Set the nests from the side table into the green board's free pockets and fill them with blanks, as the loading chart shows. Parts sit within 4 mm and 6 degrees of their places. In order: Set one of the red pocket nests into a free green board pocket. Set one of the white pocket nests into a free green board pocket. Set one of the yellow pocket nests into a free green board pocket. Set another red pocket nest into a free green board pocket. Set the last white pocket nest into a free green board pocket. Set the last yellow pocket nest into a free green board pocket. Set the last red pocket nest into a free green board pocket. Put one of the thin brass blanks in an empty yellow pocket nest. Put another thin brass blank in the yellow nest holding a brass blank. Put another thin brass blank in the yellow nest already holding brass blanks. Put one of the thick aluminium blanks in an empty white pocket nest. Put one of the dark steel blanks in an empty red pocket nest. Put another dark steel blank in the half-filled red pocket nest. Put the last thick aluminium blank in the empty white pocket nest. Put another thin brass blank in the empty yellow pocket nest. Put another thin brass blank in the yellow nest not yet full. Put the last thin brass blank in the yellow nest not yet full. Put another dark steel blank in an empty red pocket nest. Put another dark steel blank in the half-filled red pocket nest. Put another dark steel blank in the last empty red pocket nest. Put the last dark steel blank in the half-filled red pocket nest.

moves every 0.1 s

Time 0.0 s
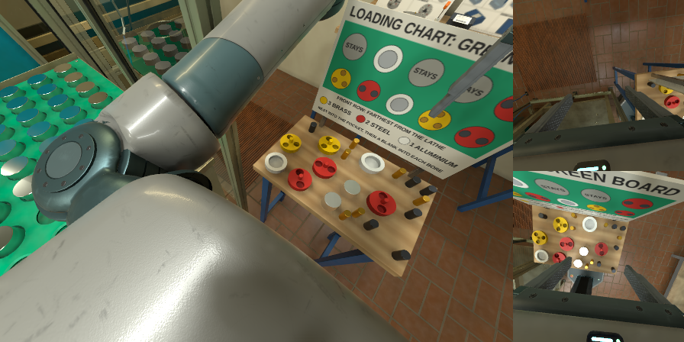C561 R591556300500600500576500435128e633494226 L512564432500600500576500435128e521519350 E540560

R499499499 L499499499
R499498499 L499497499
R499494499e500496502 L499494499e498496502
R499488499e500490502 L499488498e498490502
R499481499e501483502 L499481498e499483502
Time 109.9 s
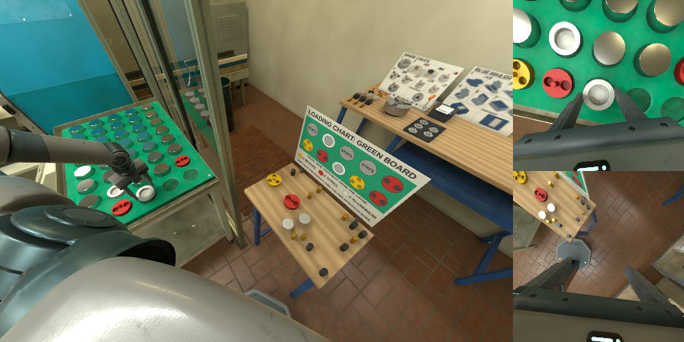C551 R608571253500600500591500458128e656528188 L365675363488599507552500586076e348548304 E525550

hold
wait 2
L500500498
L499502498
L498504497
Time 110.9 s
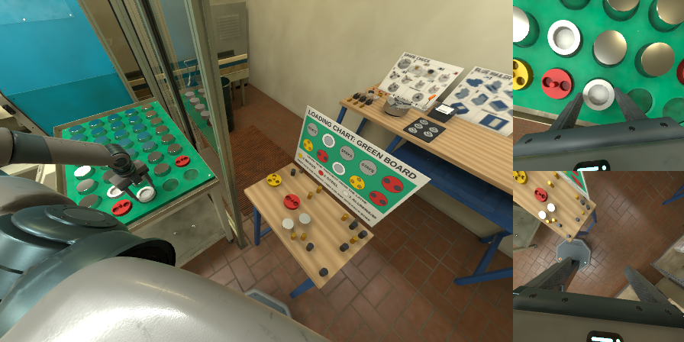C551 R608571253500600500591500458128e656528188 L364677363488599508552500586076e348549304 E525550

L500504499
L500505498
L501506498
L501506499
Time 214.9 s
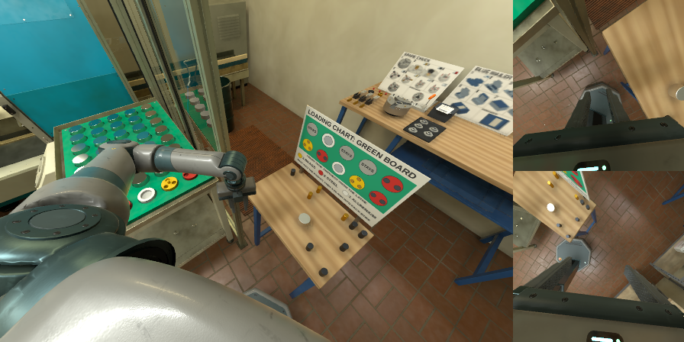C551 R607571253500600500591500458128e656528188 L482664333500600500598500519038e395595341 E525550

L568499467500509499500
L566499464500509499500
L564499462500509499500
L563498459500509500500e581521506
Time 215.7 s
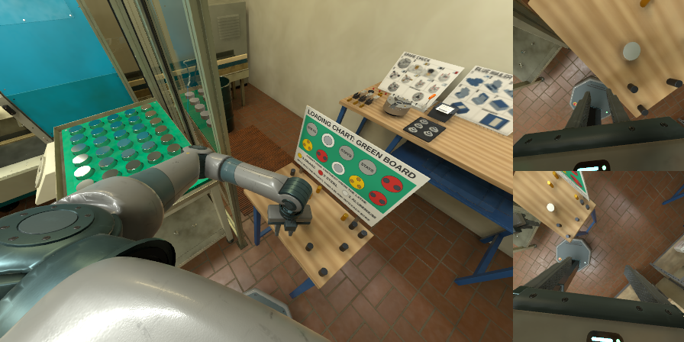C551 R607571253500600500591500458128e655528188 L523664308500600500600500499038e446607348 E525550

L559499454500508499500e579498490
L558499453500508499500e577501482
L557499453500507499500e577492482
L556501454500507499500e573490480
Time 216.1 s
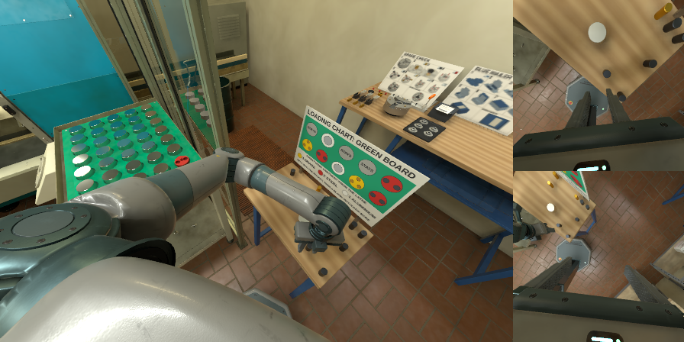C551 R607571253500600500591500458128e655528188 L540664295500600500600500492038e472606344 E525550

L551504458500506499500e563494477
L543510464e550501474
L531513473
L518514483500501499500
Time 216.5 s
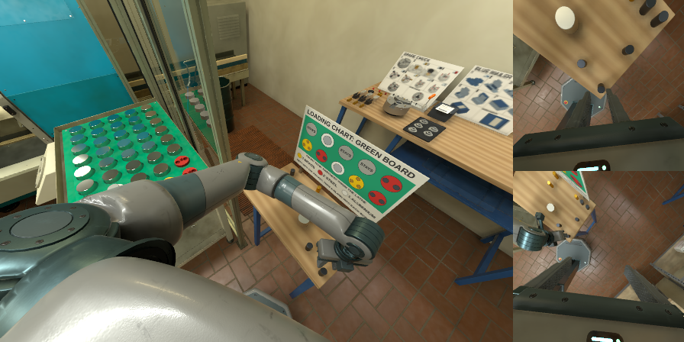C550 R607571253500600500591500458128e655528188 L556668282500600500599501487038e490605337 E525550

L508511491
L502507497
hold
hold
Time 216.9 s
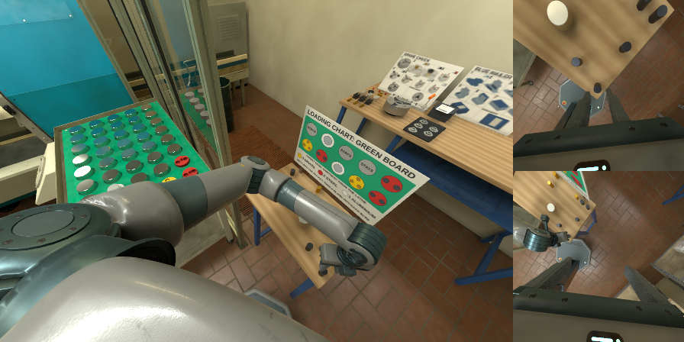C550 R607571253500600500591500458128e655528188 L558670281500600501599500486038e492607334 E525550

hold
L499499499
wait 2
L498499500
L497499500
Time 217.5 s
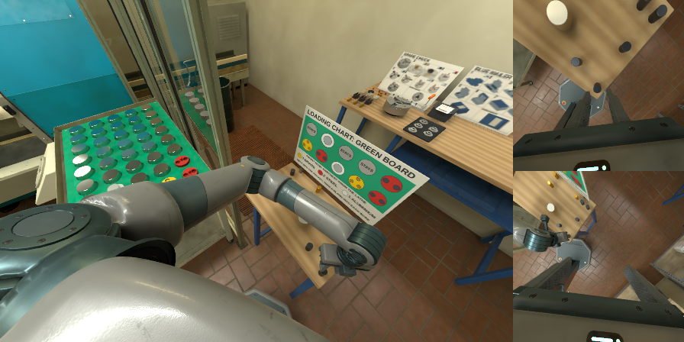C550 R607571253500600500591500458128e655528188 L558670281500600500599500486038e492607334 E525550

hold
hold
hold
L498505500
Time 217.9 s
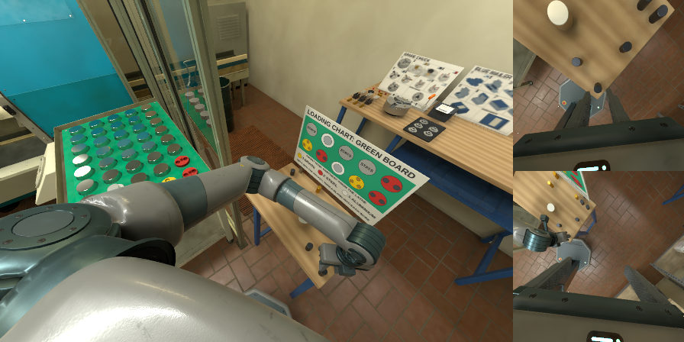C550 R607571253500600500591500458128e655528188 L557670281500600500599500486038e491607334 E525550

L498512500
L497520500
L497525500
L498527500500500500500
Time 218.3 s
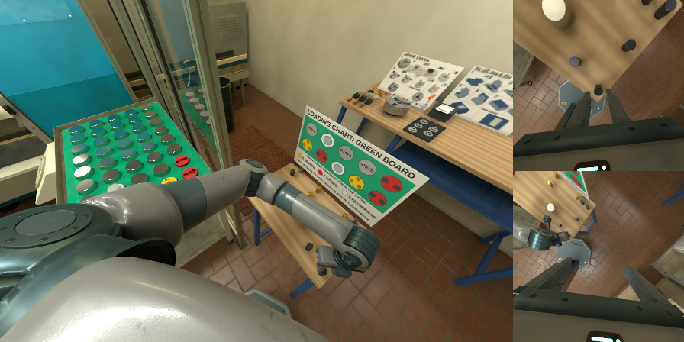C550 R607571253500600500591500458128e655528188 L557677281500600500599500486038e490609333 E525550

L498525500
L499521500
L499516500
L499511500
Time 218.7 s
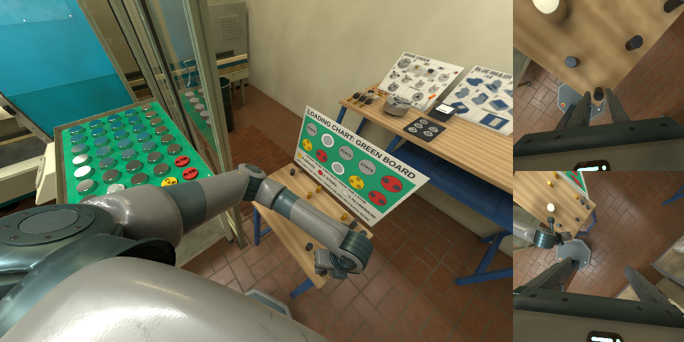C550 R607571253500600500591500458128e655528188 L557683281500600500599500486038e488613331 E525550

L499507500
hold
L498501499
hold
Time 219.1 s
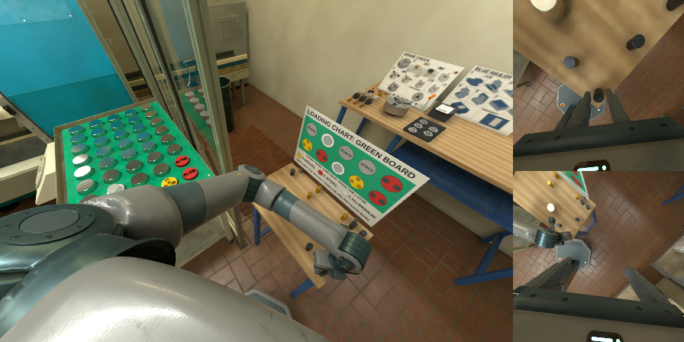C550 R607571253500600500591500458128e655528188 L557685281500600500599500486038e488614331 E525550

L498499499500500500462
hold
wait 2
L499498500
L499494500
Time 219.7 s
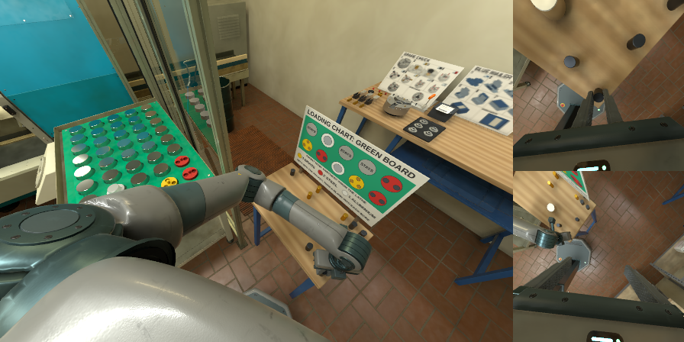C550 R607571253500600500591500458128e655528188 L557685281500600500599500486023e488614331 E525550

L499489500
L499481499e505490506
L499473499
L499468499
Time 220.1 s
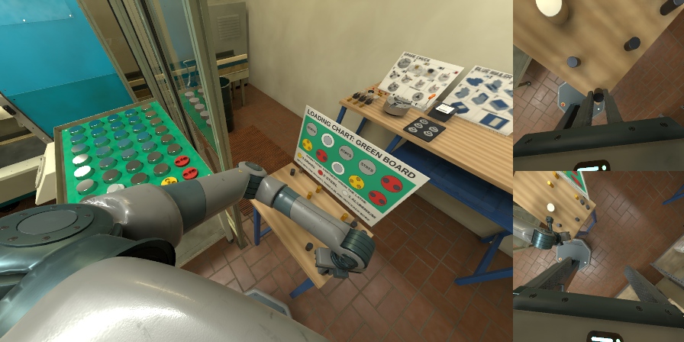C550 R607571253500600500591500458128e655528188 L557679281500600500599500486023e489611332 E525550

L498466499
L499471500
L498478499
L499487500
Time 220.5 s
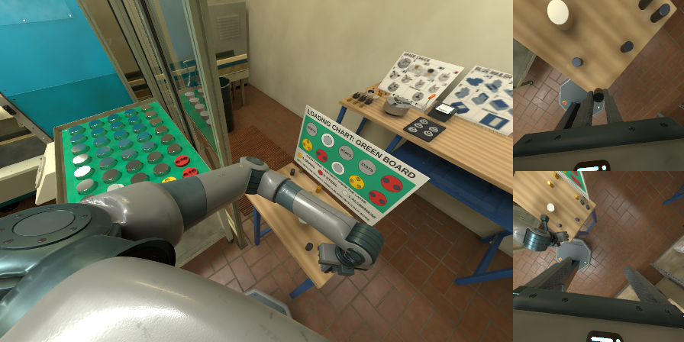C550 R607571253500600500591500458128e655528188 L557671281500600500599500486023e491608334 E525550

hold
hold
hold
hold
L498494500
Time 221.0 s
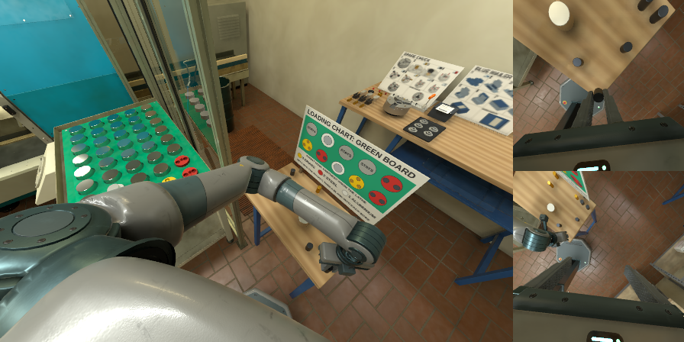C550 R607571253500600500591500458128e655528188 L557669281500600500599500486023e491607334 E525550

L496488501
L489482507
L480478514500498500500e485488517
L467480525500494500500e469489524
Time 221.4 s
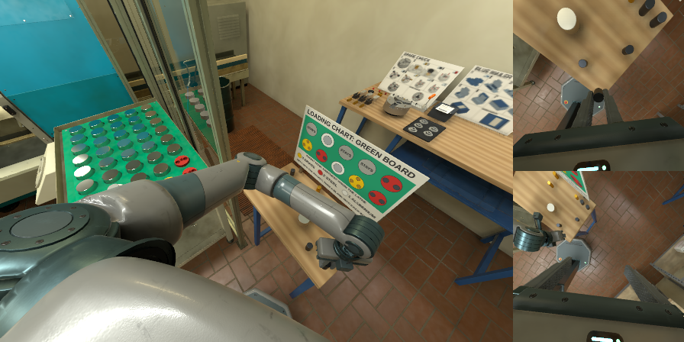C550 R607571253500600500591500458128e655528188 L554665283500600500599500486023e489605337 E525550

L456484534500489500500e454491528
L447491541500486500500e440496528
L442495544500484500500e432497526
L440498545500482501500e427496523
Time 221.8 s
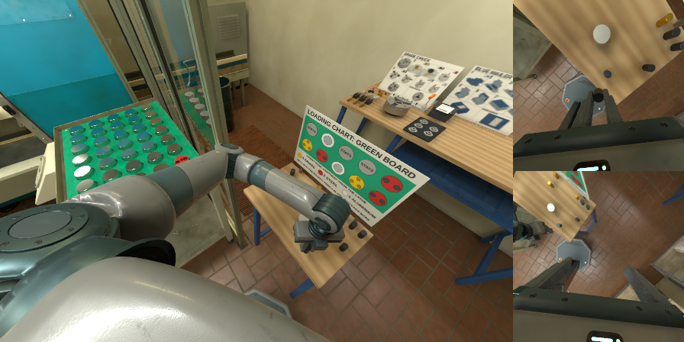C551 R607571253500600500591500458128e655528188 L537661297501600500600499502023e472603346 E525550

L439499545500481501500e424494519
L438499544500480501500e422493515
L438499544500480500500e420491510
L437499543500480500500e418488506
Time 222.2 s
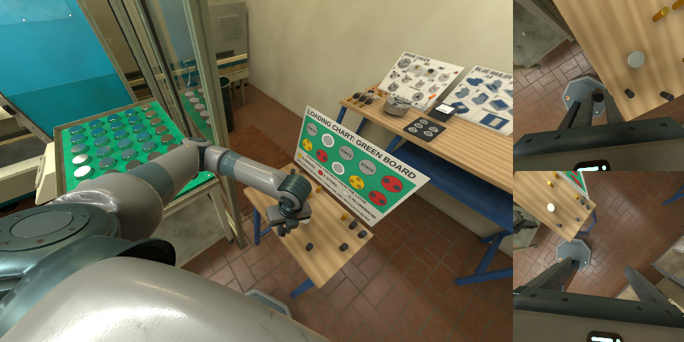C551 R607571253500600500591501458128e655528187 L518661311500600500597500524023e447601351 E525550

L436499543500479500500e418484502
L435499541500479500500
L434499540500478501500
L434499537500478501500
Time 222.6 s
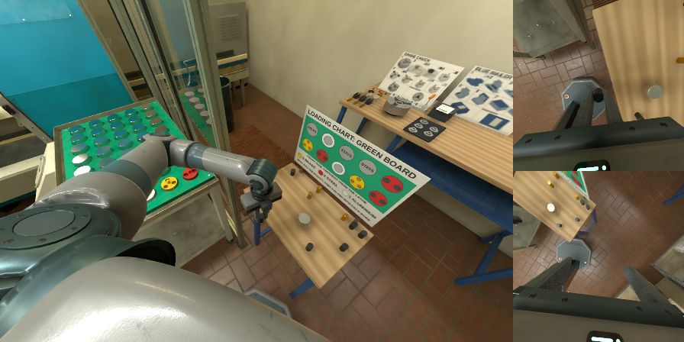C551 R607571253500600500591500458128e656528187 L500661323501600500590500544023e420596351 E525550

L432499535500477501500
L431499531501477500500
L429499528501477500500e424471473
L427499524501477500500e426468469
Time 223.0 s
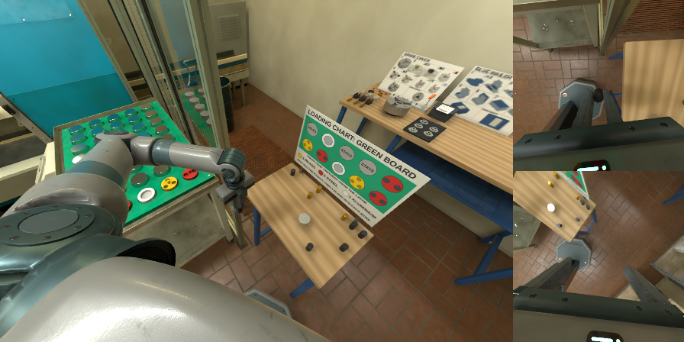C551 R607571253500600500591500458128e656528187 L476661335500600500574500568023e395589344 E525550

L426499520500477500500e430466465
L426499516500477500500e434464462
L425499513500477500500e439461459
L425499511500477501500
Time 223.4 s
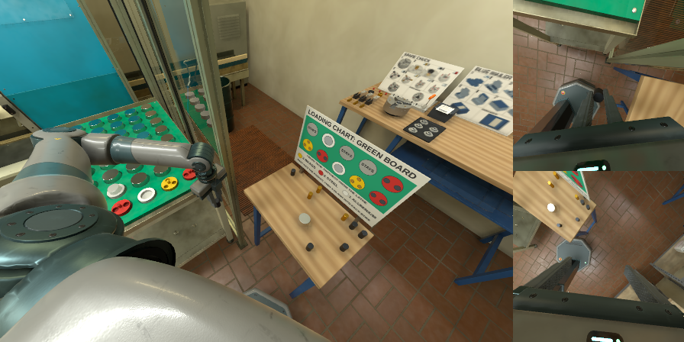C551 R608571253500600500591500458128e656528187 L453662341500600500554500584023e372578332 E525550

L424499509500477501500
L424499507500477500500
L424499505501477500500
L424498504501477500500
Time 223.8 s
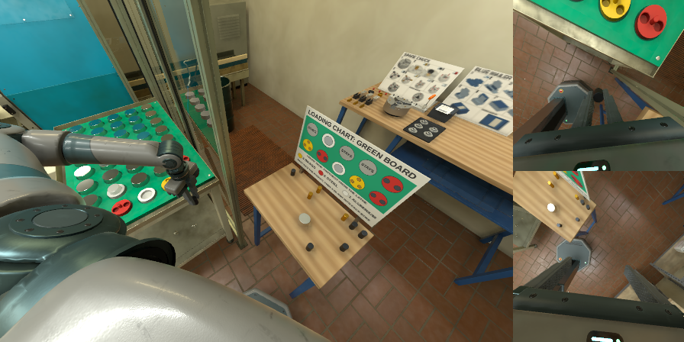C551 R608571253500600500591500458128e656528187 L428662343500600500531500595023e356564317 E525550

L424498502500477500500
L424498501500478500500
L424499500500478501500
L424499499500478501500e483462463
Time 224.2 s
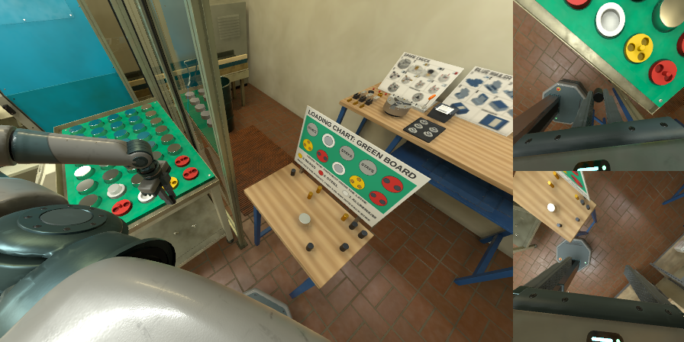C550 R608571253500600500591500458128e656528188 L404662344500600500506500600023e348549304 E525550

L424498499500478501500e487467466
L424498498500479500500
L424498497501480500500
L424499497501480500500
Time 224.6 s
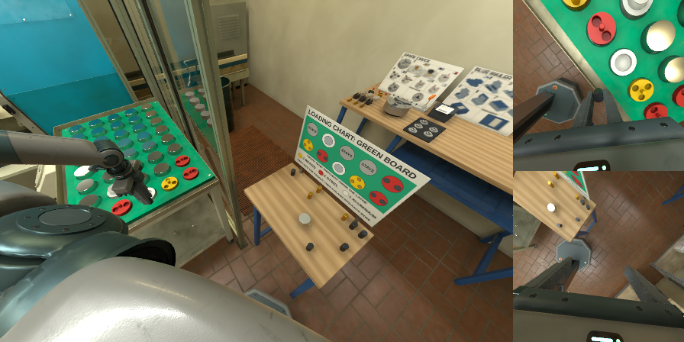C550 R608571253500600500591500458128e656528188 L380662344501600500482500598023e344538293 E525550

L424498497501481501500
L424498497500481501500
L425499496500482501500
L429503497500484501500e497498489
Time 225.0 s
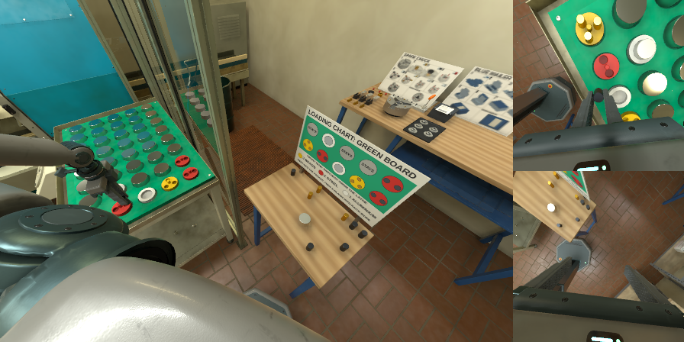C550 R608571253500600500591500458128e657528188 L356662343500600500462500593023e343532287 E525550

L435508496500486501500e498504495
L448514497501490501500
L462520497
L478520498
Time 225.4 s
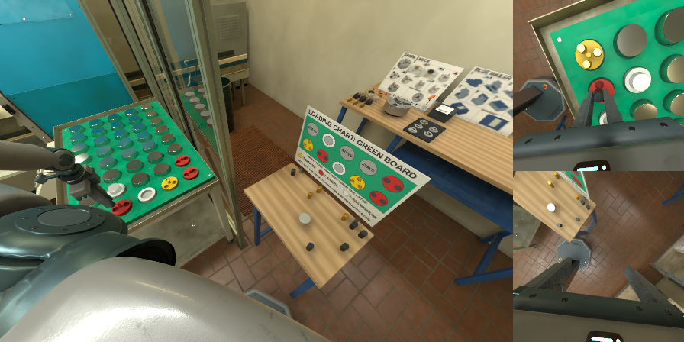C550 R608571253500600500591500458128e657528188 L341666343500600500453500588023e343534287 E525550

L490517499
L497510499
L499505498500500500500
hold
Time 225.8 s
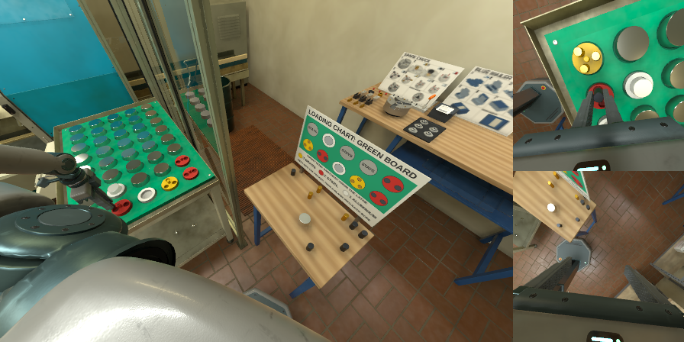C551 R608571253500600500591500458128e657528188 L338671342500600500452500588023e343537289 E525550

hold
hold
L501498499
hold
hold
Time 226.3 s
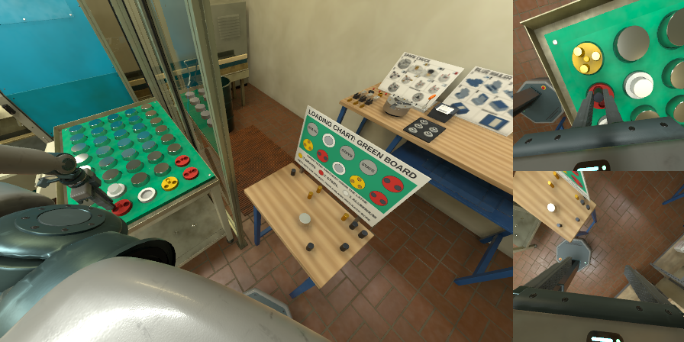C550 R608571253500600500591500458128e657528188 L338671343500600500452500588023e343537289 E525550

L501500499
L501503498
L502505498
L502506498
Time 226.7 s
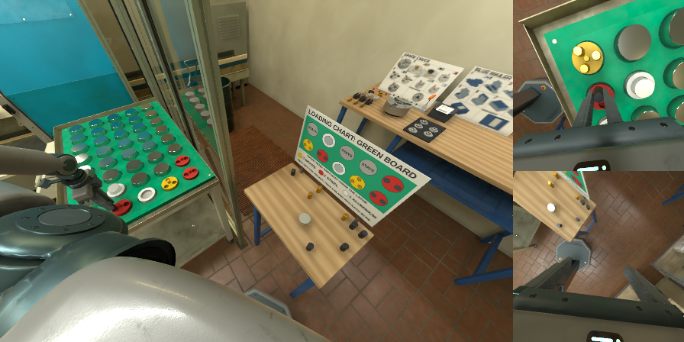C550 R608571253500600500591500458128e657528188 L338672342500600500452500588023e343538290 E525550

L502505499
L501504499
L500504499
L500504498
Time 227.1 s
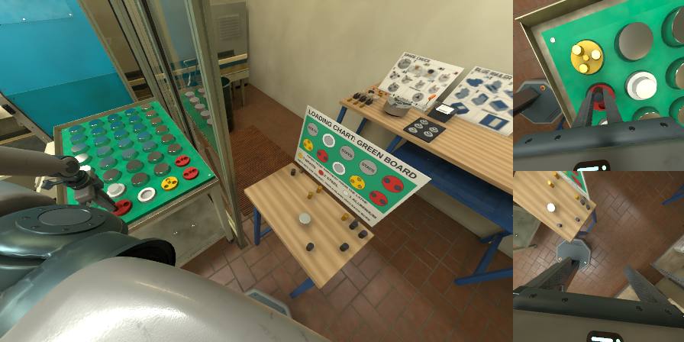C550 R608571253500600500591500458128e657528188 L338674342500600500452500588023e343539291 E525550

L501505498
L501506499
L501506499
L501507499
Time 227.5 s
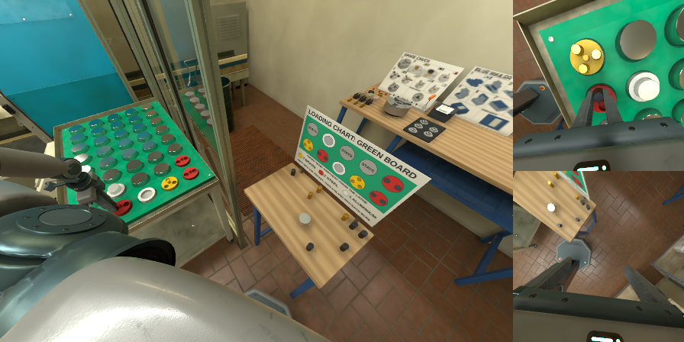C550 R608571253500600500591500458128e657528188 L338677342500600500452500588023e344540292 E525550

L500506499
L500505499
hold
L501501498
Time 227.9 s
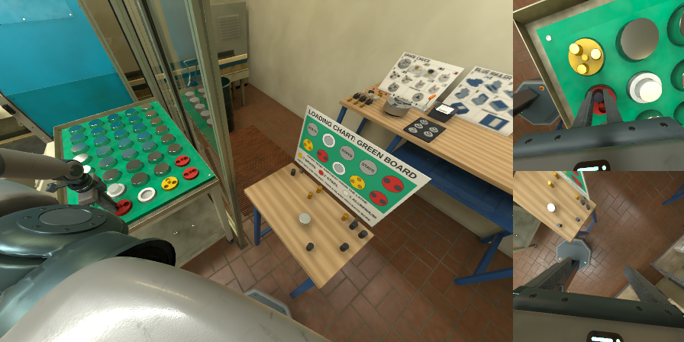C550 R608571253500600500591500458128e657528188 L338678342500600500452500588023e344542293 E525550

hold
hold
hold
hold
L500500499500500499514
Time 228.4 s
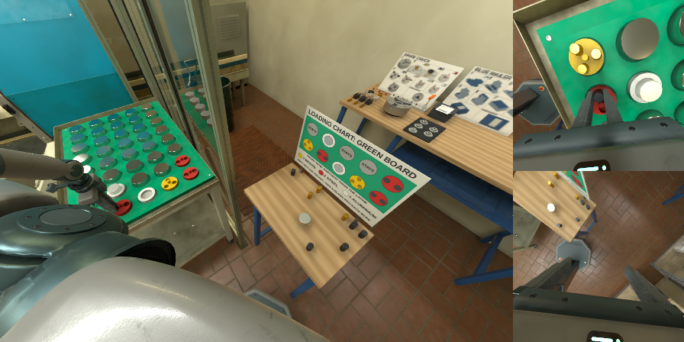C550 R608571253500600500591500458128e656528188 L338678342500600500452500588023e344542293 E525550

L500500499500500499509
hold
L501499499500500500500
L501496499
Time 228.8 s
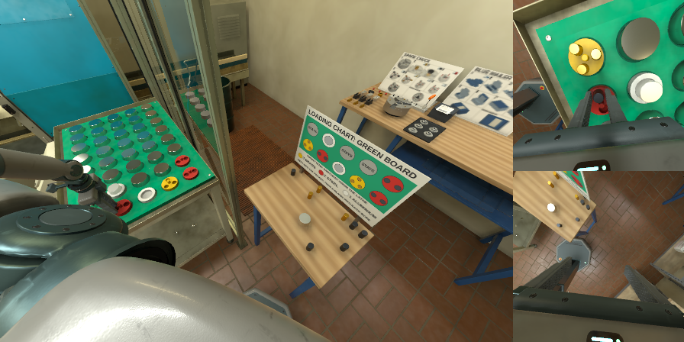C550 R608571253500600500591500458128e657528188 L338679342500600500452500588032e344542293 E525550

L501492499
L500483499
L501473498
L506467499
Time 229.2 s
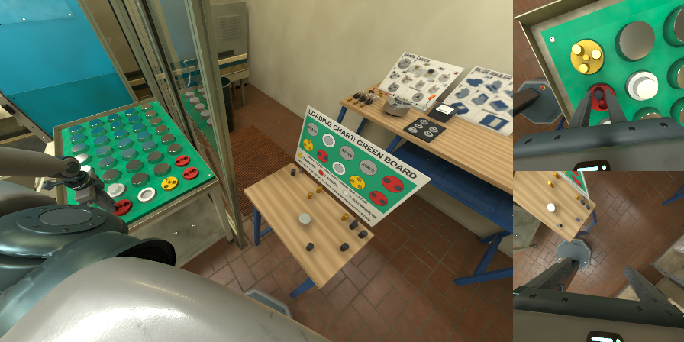C551 R608571253500600500591500458128e657528188 L338675342500600500452500588032e343539291 E525550

L516466499500501500500
L531472500500504500500
L548480500500509500500e499492493
L561487501500513500500e500497499
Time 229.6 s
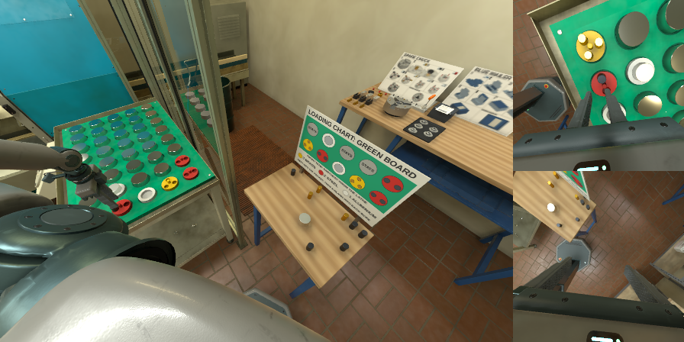C550 R608571253500600500591500458128e657528188 L349665343500600500457500590032e343534288 E525550

L570493502500516500500
L574496502500518500506
L576498501500519500500
L576499500500520500500
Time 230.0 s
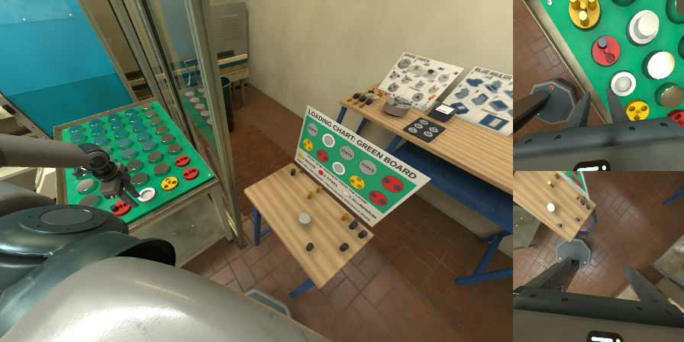C550 R608571253500600500591500458128e656528188 L372664344499600500476500597038e343536291 E525550

L576499500500520499500
L575499500500521499500
L576498500500521499500
L576499500500522500500
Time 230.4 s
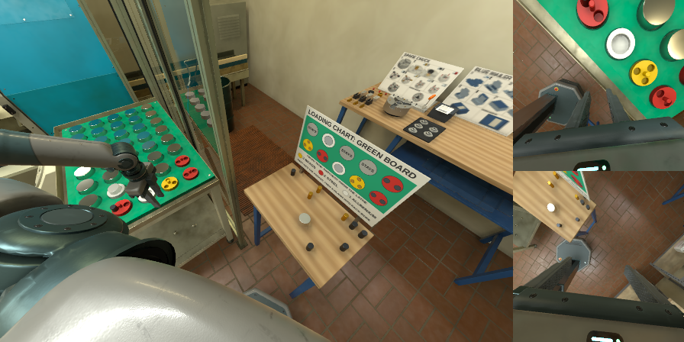C550 R608571253500600500591500458128e656528188 L397664344500600500499500600038e346543299 E525550

L576499499500523500500
L576499498500523500500
L576498497500523500500
L576498496501523500500
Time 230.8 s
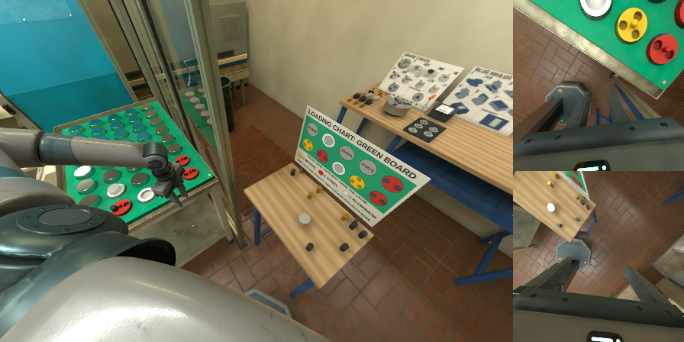C550 R608571253500600500591500458128e656528188 L421664344500600500525501597038e351557310 E525550

L576499495500524500500e536546545
L576499493500524499500e541544545
L575499492500524499500e547543545
L575499489500524500500e552542545
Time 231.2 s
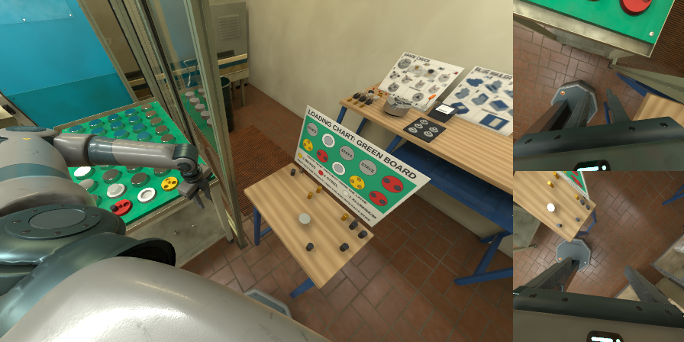C551 R608571253500600500591500458128e656528188 L442664342500600500547500588038e363571324 E525550

L575499488501524500500
L575499486501524500500
L574498484500524500500
L573498480500524500500
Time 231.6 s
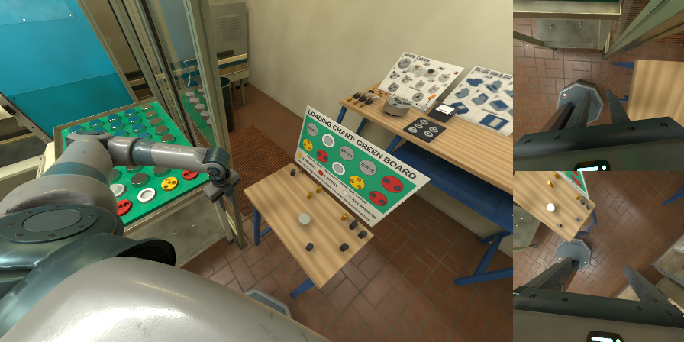C551 R608571253500600500591500458128e656528188 L469664337500600500571500570038e383585338 E525550

L572498478500523500500e574529533
L572499475500523500500e577525530
L571499474500523499500
L570499471500523499500
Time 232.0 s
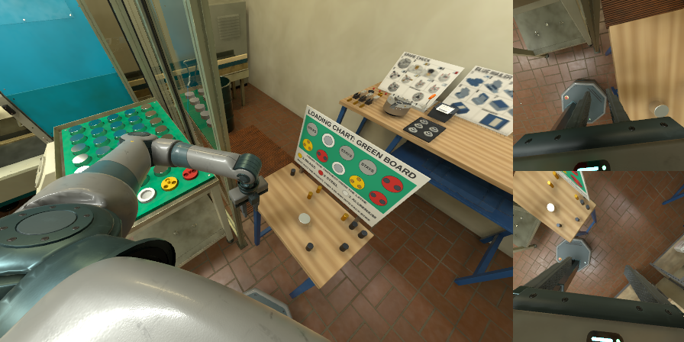C551 R607571253500600500591500458128e656528187 L493664330500600500587500550038e407594348 E525550

L569499470500522499500
L569499468500521500500e583515511
L568499468500521500500e584511506
L568498467501520500500e583508502
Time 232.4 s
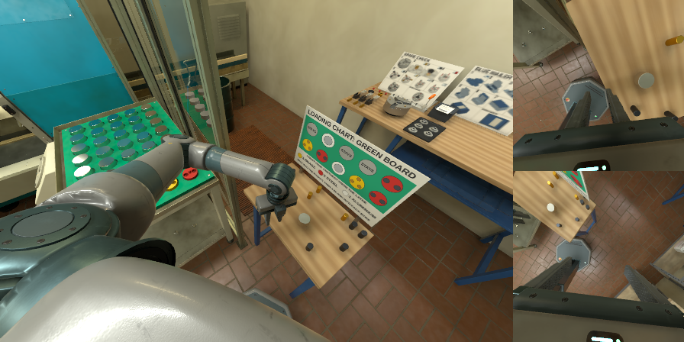C551 R607571253500600500591500458128e656528187 L512664321500600500595500530038e433599352 E525550

L567499466500520499500e581506497
L567499466500519499500
L565501466500518499500
L559504469500515499500
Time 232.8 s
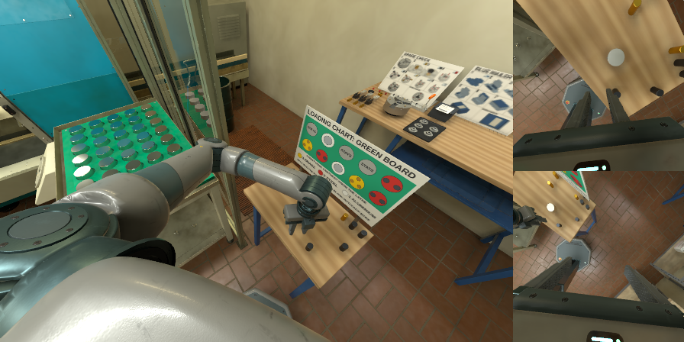C551 R607571253500600500591500458128e655528188 L536664310500600500600500507038e459601350 E525550

L549510473500511499500
L536513480500507499500
L522514487
L510511493
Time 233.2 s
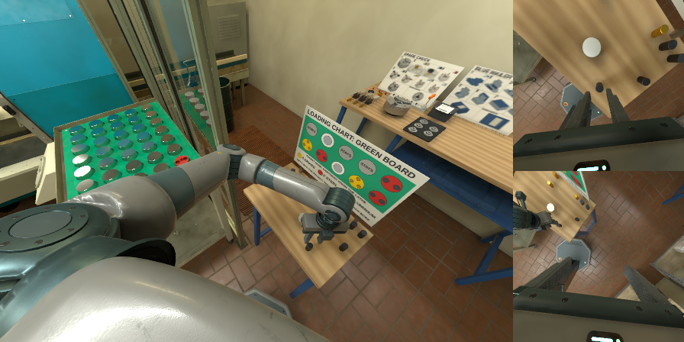C550 R607571253500600500591500458128e655528188 L548668304500600500600500499038e473604345 E525550

L503507497
hold
hold
hold
